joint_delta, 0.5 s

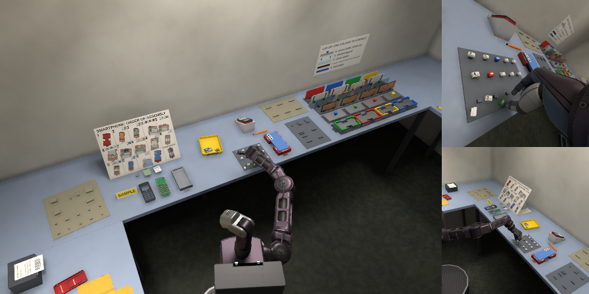R joints 107 18 -111 56 74 -71 71, 692 -149 872, 5 -3 -100, 87 -48 6, 7, tips 12 26 104, 13 53 106, 6 37 62, -8 34 54, -18 33 49. Torso joints 459. Base. Camera -558 129 2276, 70 -4 -72, -5 -100 1

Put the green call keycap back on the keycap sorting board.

R489501499502494508504504t500498500i500503500m500500500r500500500l500500500 B500500500
